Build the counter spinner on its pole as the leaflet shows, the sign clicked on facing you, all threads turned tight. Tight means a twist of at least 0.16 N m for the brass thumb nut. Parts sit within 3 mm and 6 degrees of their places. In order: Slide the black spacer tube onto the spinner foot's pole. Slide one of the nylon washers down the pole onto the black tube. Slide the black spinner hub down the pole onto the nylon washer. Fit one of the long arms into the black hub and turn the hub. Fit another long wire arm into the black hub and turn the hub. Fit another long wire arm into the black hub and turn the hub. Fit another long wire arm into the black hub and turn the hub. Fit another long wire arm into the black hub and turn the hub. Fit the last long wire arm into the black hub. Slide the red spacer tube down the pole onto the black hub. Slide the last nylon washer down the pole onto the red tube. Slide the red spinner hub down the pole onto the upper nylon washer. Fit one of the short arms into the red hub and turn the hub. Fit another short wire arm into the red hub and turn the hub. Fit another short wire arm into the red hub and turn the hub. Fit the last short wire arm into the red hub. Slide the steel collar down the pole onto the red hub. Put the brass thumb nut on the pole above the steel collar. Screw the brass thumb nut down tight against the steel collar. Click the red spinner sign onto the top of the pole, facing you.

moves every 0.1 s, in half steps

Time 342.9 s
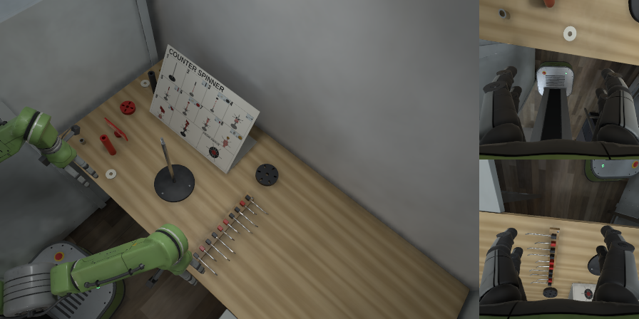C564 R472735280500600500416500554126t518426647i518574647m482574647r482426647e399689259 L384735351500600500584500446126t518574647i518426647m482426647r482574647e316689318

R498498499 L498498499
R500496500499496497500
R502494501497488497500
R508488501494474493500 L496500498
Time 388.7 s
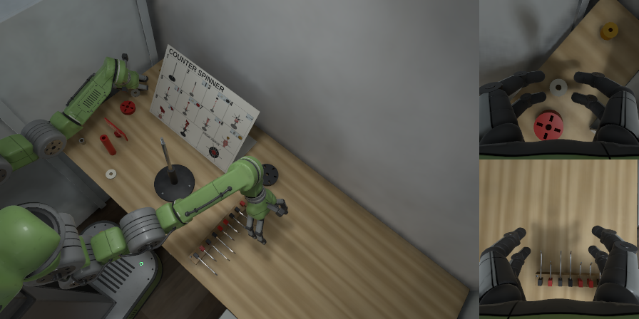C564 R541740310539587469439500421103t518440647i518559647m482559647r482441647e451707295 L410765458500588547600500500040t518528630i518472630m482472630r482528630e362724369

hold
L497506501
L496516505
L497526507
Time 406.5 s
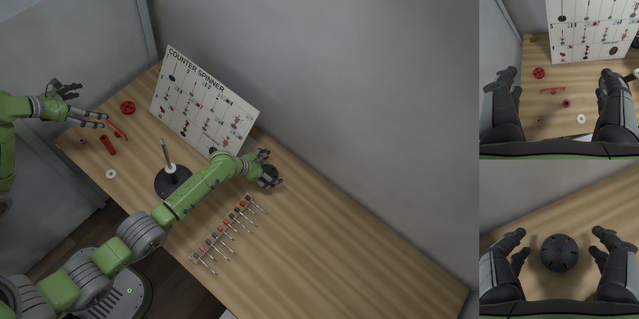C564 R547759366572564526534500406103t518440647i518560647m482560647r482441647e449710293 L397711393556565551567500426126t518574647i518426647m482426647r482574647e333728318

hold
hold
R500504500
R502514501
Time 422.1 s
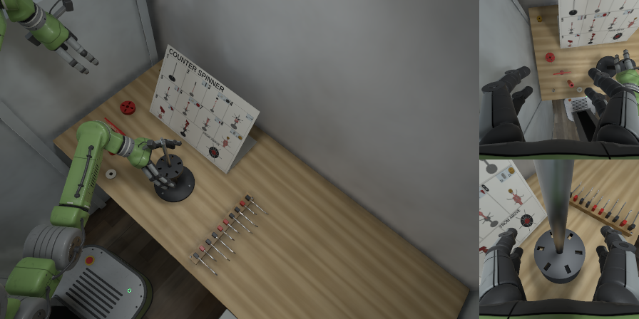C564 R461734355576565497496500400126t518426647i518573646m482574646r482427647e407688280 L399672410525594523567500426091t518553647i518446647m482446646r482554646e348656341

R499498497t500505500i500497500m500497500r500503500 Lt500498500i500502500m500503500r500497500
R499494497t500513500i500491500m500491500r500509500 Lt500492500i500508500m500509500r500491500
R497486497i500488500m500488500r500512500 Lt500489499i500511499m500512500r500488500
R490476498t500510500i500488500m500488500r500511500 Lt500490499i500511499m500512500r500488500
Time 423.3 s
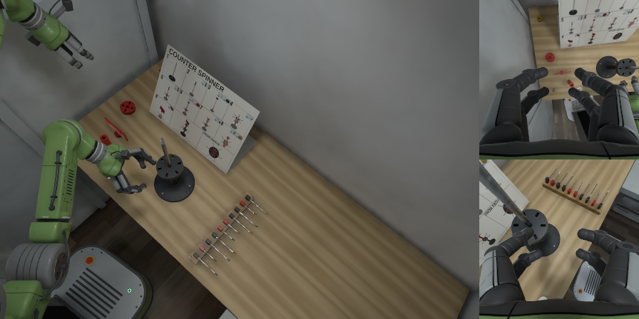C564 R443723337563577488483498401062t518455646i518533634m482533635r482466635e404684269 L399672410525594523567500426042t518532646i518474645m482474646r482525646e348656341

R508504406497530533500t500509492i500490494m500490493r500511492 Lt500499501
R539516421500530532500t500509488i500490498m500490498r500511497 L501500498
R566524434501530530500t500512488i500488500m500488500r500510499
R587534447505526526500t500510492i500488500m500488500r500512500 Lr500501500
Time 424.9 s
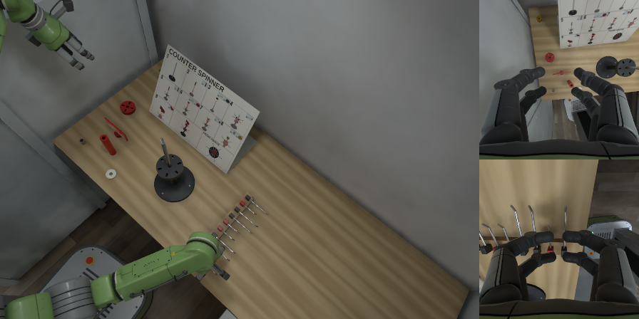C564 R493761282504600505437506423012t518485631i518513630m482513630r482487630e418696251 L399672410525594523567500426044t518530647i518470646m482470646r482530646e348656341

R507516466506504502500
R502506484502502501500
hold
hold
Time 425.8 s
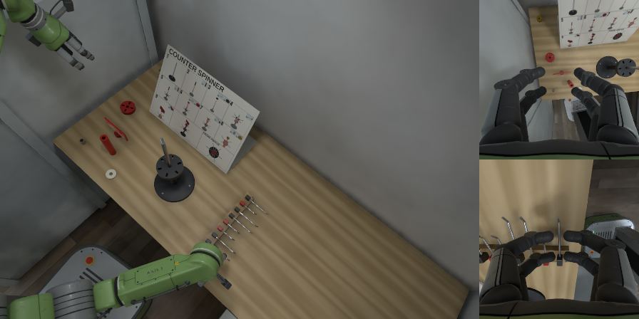C564 R494764280503600507436507424013t518485631i518514631m482514631r482486631e419697250 L399672410525594523567500426044t518530647i518470646m482470646r482530646e348656341

R499522502505502504500
R497526501
R498524499
R498518499
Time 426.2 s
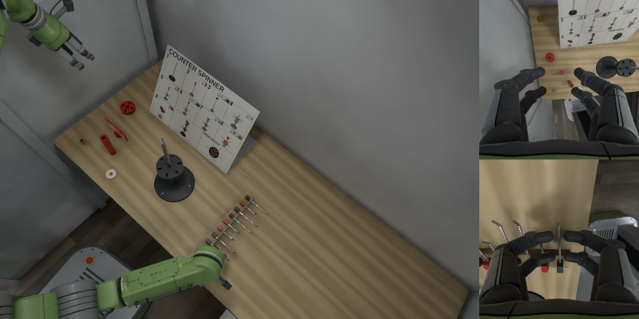C564 R494769280501600509435507424013t518485631i518514631m482514631r482486631e420698251 L399673410525594523567500426044t518530647i518470646m482470646r482530646e348656341

R499510497
hold
hold
hold
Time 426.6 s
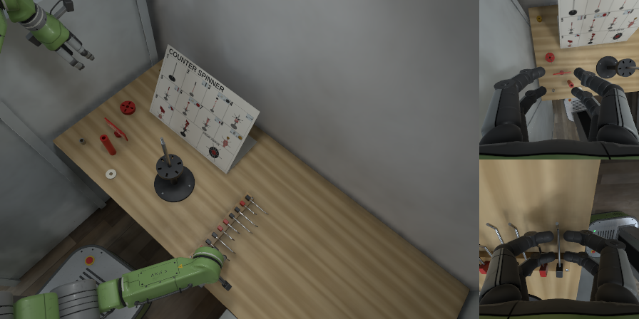C564 R494771280501600509435507425013t518485631i518514631m482514631r482486631e420699251 L399672410525594523567500426044t518530647i518470646m482470646r482530646e348656341

hold
Rt500503500i500497500m500497500r500503500
Rt500506500i500495500m500495500r500505500
Ri500495500m500495500r500505500
Rt500504500i500495500m500495500r500505500
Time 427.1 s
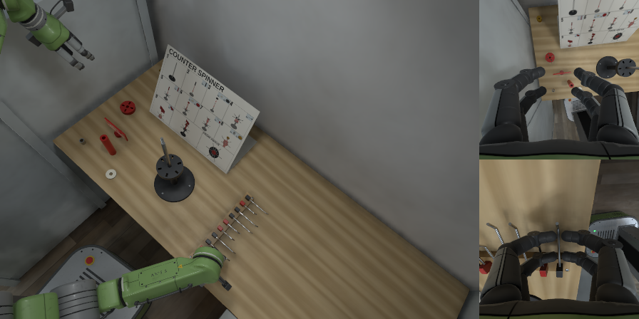C564 R494771280501600509435507425004t518490631i518510631m482510631r482490631e420699251 L399672410525594523567500426044t518530647i518470646m482470646r482530646e348656341

Rt500504500i500495500m500495500r500505500
Ri500495500m500495500r500505500
Rt500500499i500498499m500499499r500501499
Rt500502497i500495496m500495496r500505496
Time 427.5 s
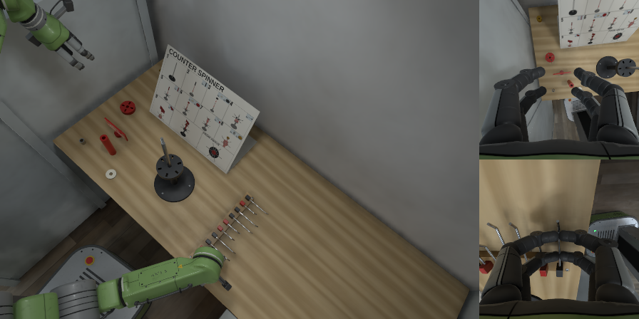C564 R494771280501600509435507425000t518493631i518507632m482507632r482493631e420699251 L399672410525594523567500426044t518530647i518470646m482470646r482530646e348656341

Ri500494495m500494495r500506495
Rt500505497i500492495m500492495r500509495
Rt500506497i500491495m500491495
Rm500490495r500510495
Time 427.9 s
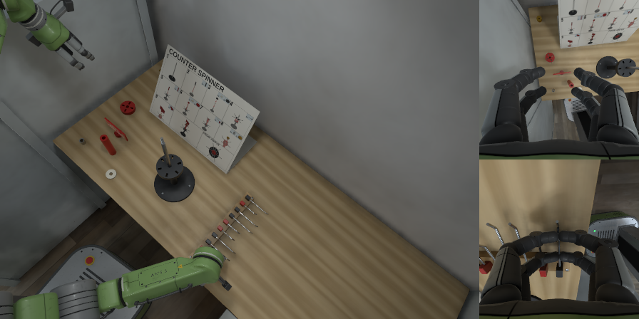C564 R494771280501600509435507425000t518492630i518507631m482507630r482492631e420699251 L399673410525594523567500426044t518530647i518470646m482470646r482530646e348656341

Rt500507496i500490494r500511494
R498498499i500489493m500489493r500512493
R498492499t500507495i500488492m500488492r500513492
R498484499
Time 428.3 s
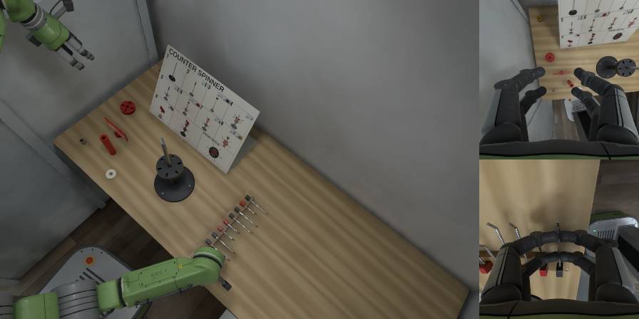C564 R494770280501600509435507425000t518493631i518507631m482507631r482493631e420699251 L399672410525594523567500426044t518530647i518470646m482470646r482530646e348656341

R498466499t500508495i500486491m500486491r500514491
R498454499
R498454499t500509494i500485490m500485490r500516490
R498464499
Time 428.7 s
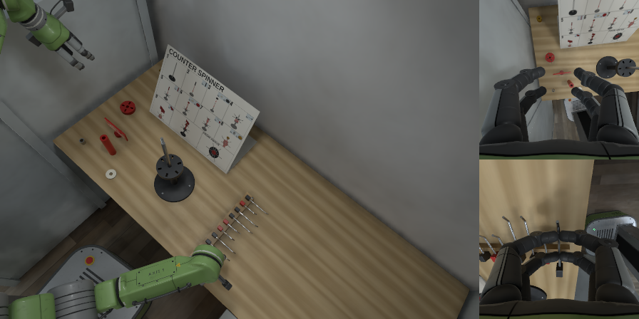C564 R494762280501600509435507425000t518493631i518507631m482507631r482493631e420697250 L399672410525594523567500426044t518530647i518470646m482470646r482530646e348656341

R498478499t500510493i500483489m500483489r500517488
hold
Rt500511493i500482488m500482488r500519487
Rt500512492i500481487m500481487r500520486
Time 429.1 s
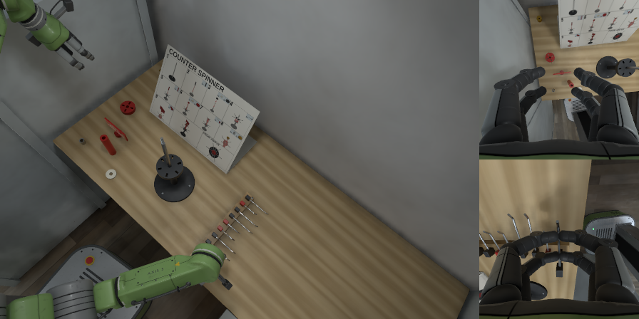C564 R494760280501600509435507425000t518493631i518507631m482507631r482493631e420696250 L399672410525594523567500426044t518530647i518470646m482470646r482530646e348656341

R497498501
R494490509
R490480520
R483466536
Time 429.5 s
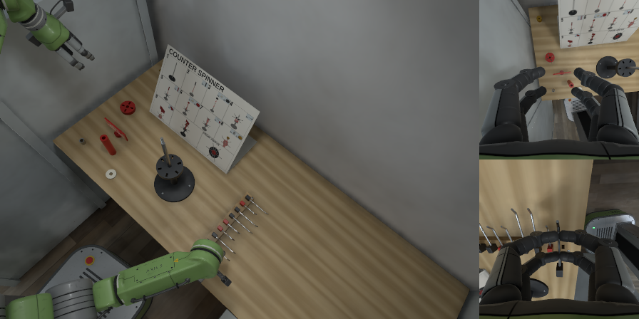C564 R493757283501600509435507425000t518493631i518507631m482507631r482493631e419696251 L399672410525594523567500426044t518530647i518470646m482470646r482530646e348656341

R476454553499500497500
R471442570497500497500
R469436582497498497500
R471432587497498497500
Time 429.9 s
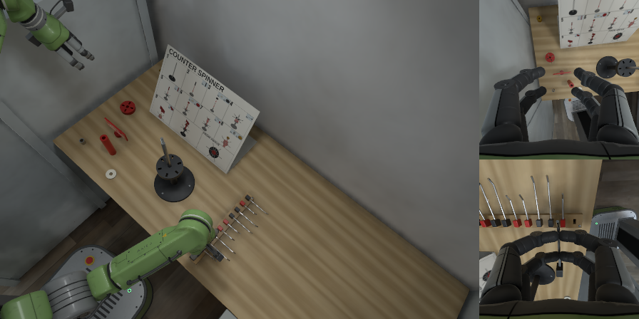C564 R487745299504600506435508424000t518493631i518507631m482507631r482493631e419693254 L399672410525594523567500426044t518530647i518470646m482470646r482530646e348656341

R472436590
R473440593498500499500
R474446595497500497500
R474456600497500497500
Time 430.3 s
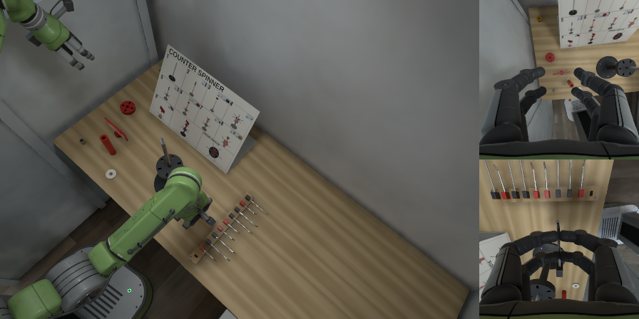C564 R482733319506600504436507424000t518493631i518507631m482507631r482493631e423688262 L399672410525594523567500426044t518530647i518470646m482470646r482530646e348656341

R476466600497500497500
R478476590497500497500
R481486579
R487494553501500498500
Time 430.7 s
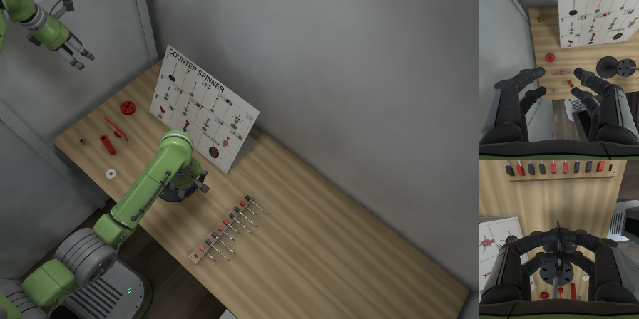C564 R478729337508600501436506424000t518493631i518507631m482507631r482493631e427684275 L399673411525594523567500426044t518530647i518470646m482470646r482530646e348656341

R492498531
R495500511
R499498502
hold
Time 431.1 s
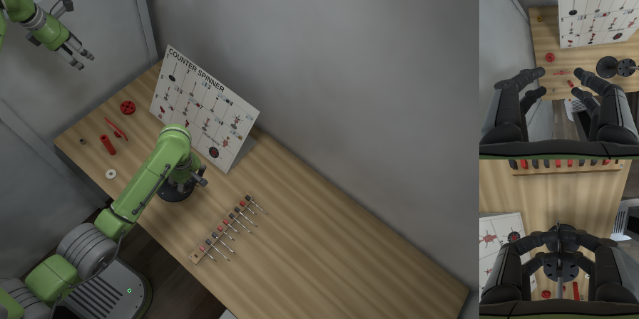C564 R477729340509600502436507424000t518493631i518507631m482507631r482493631e427683278 L399672410525594523567500426044t518530647i518470646m482470646r482530646e348656341

hold
hold
hold
R499500497
hold
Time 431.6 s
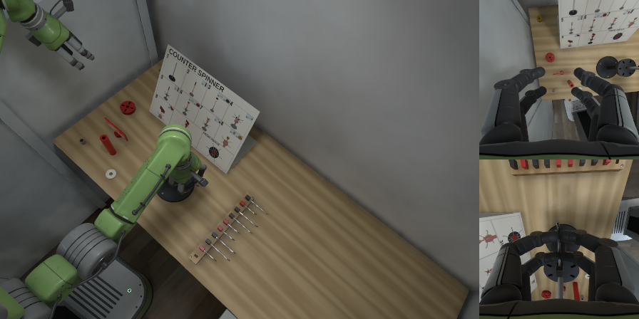C564 R477729340509600502436507424000t518493631i518507631m482507631r482493631e428683278 L399673410525594523567500426044t518530647i518470646m482470646r482530646e348656341

Re503490503
hold
hold
hold
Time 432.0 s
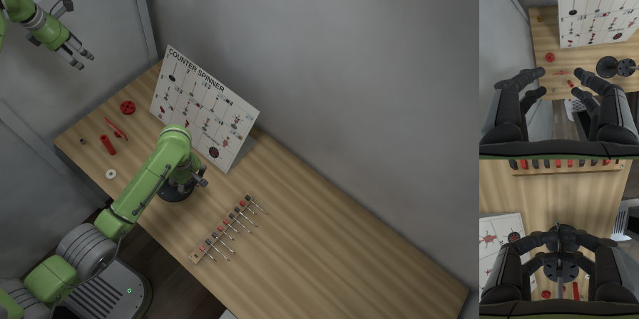C564 R477729340509600502436507424000t518493631i518507631m482507631r482493631e427683278 L399672410525594523567500426044t518530647i518470646m482470646r482530646e348656341

R497500501497500501500
R495502502
R494504504497500503500
R492508503497500503500
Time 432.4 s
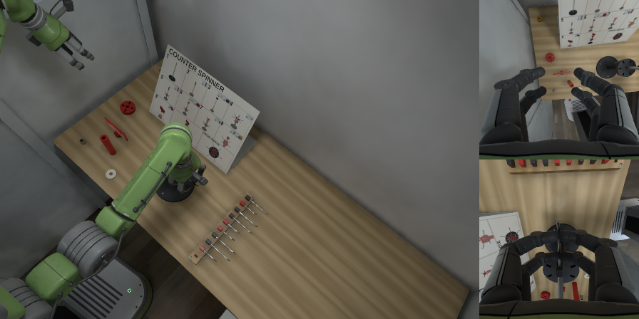C564 R476730341507600499436504424000t518493631i518507631m482507631r482493631e428682279 L399673410525594523567500426044t518530647i518470646m482470646r482530646e348656341

R495508502
R496508498
R499506497
R499504497
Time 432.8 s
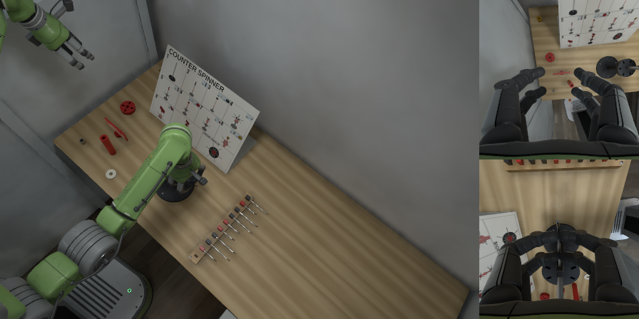C564 R476732341507600499436503424000t518493631i518507631m482507631r482493631e428683279 L399672410525594523567500426044t518530647i518470646m482470646r482530646e348656341

hold
hold
R499502497
R497506497500502500500
R495510496500506500500
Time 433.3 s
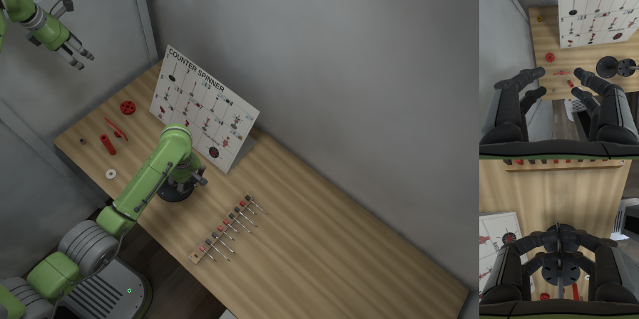C564 R476733341507600499435503424000t518493631i518507631m482507631r482493631e428683279 L399673410525594523567500426044t518530647i518470646m482470646r482530646e348656341

R490512492500514500500
R483508484500528500500
R475502477500542500500
R467500476500550500500
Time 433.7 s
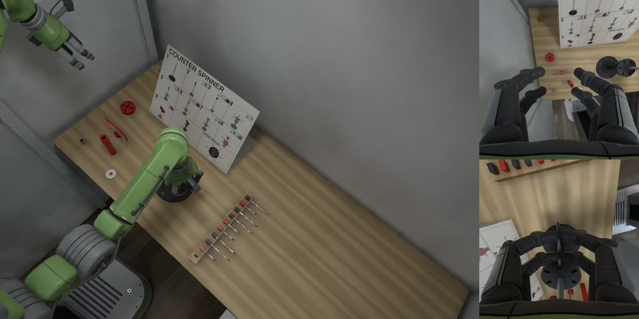C564 R473735339506600498422503438000t518493631i518507631m482507631r482493631e426686277 L399673410525594523567500426044t518530647i518470646m482470646r482530646e348656341

R464500477500554500500
R463500480500554500500
R460500486497554501500
R459500490497554501500
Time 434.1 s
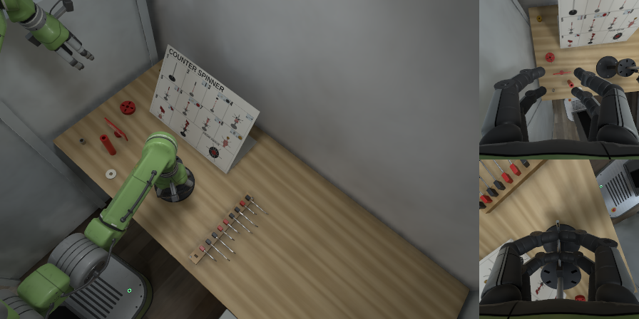C564 R466735335505600496405504468000t518493631i518507631m482507631r482493631e422688273 L399672410525594523567500426044t518530647i518470646m482470646r482530646e348656341

R458500492499554502500
R458500496500554500500
R461500499500550500500
R470500501499538502500
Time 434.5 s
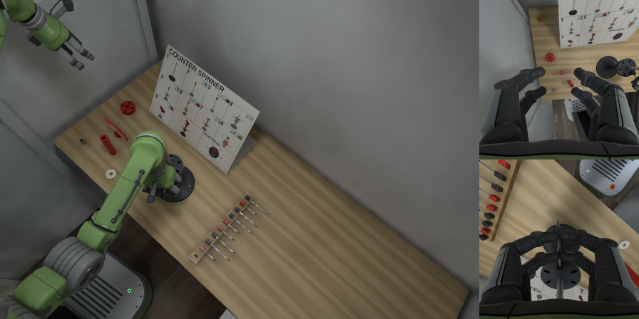C564 R457735334503600494401504512000t518493631i518507632m482507631r482493631e418691271 L399673410525594523567500426044t518530647i518470646m482470646r482530646e348656341

R480498501499524502500
hold
R501500498499498502500
R505500498499492502500
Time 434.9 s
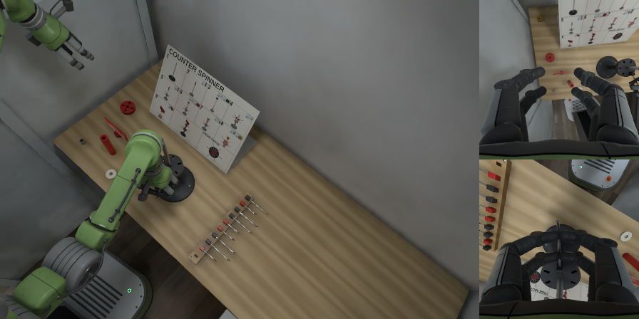C564 R454735334502600494402503522000t518493631i518507632m482507631r482493631e418691272 L399673410525594523567500426044t518530647i518470646m482470646r482530646e348656341

R505500498500492500500
R503500497500494500500
hold
hold
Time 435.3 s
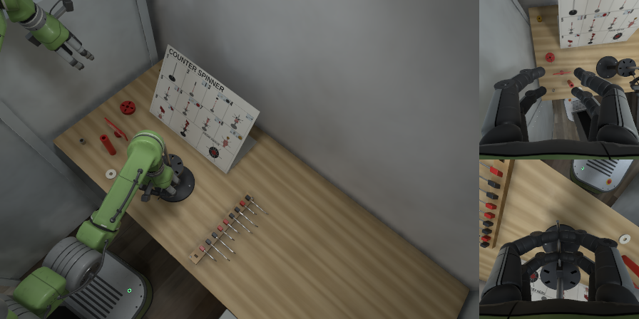C564 R455735334502600494402503518000t518493631i518507632m482507631r482493631e418691272 L399672410525594523567500426044t518530647i518470646m482470646r482530646e348656341

hold
Rt500506497i500490494m500490494r500511493
Rt500499500i500499500m500499500r500501500
Ri500501500m500501500r500499500
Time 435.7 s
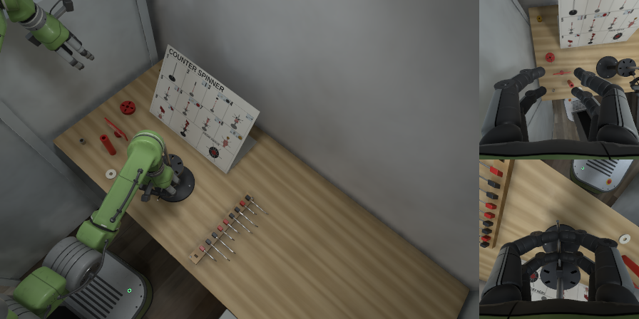C564 R455735334502600494402503518000t518493631i518507632m482507631r482493631e418691272 L399673410525594523567500426044t518530647i518470646m482470646r482530646e348656341

R499498497t500498500i500502500m500502500r500498500
R499496497t500497500i500503500m500503500r500497500
R498492499t500495500i500506500m500505500r500495500
R498482499t500495499i500506499m500506499r500494499
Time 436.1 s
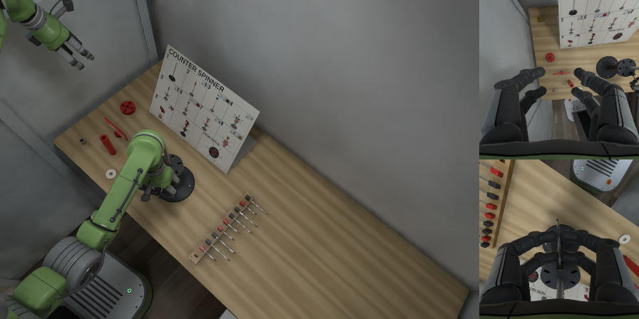C564 R455734334502600494402503518004t518489631i518510632m482510631r482490631e418690272 L399673410525594523567500426044t518530647i518470646m482470646r482530646e348656341

R498474499r500496499
R502466496500498500500
R507462492497492501500m500501500
R521472480497484503500
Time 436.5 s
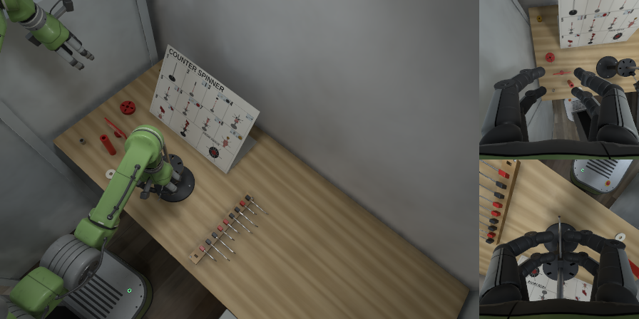C564 R456728334502600493401503515012t518486630i518514631m482514630r482486630e419686272 L399672410525594523567500426044t518530647i518470646m482470646r482530646e348656341

R535492467498476506500
R552516452497468507500
R562536443496462509500
R566552438499460508500
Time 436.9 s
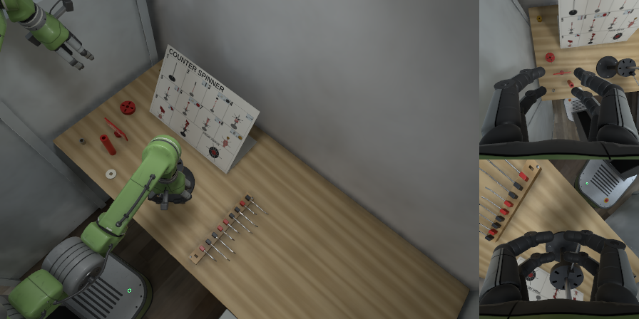C564 R466730325498600491400497493012t518486630i518514631m482514630r482486630e422685270 L399672410525594523567500426044t518530647i518470646m482470646r482530646e348656341

R566558438500460504500
R564562438503462503500
R564562440506462502500
R564562440506460500500
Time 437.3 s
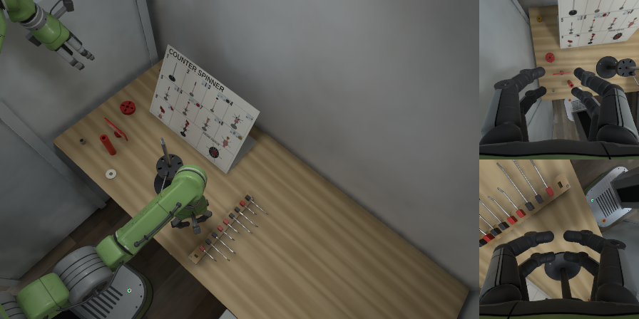C564 R479742313496600491405493468013t518486630i518514631m482514630r482486630e426689265 L399672410525594523567500426044t518530647i518470646m482470646r482530646e348656341

R564562438506460500500
R566560438509460499500
R565554440510460497500
R559546444510460496500
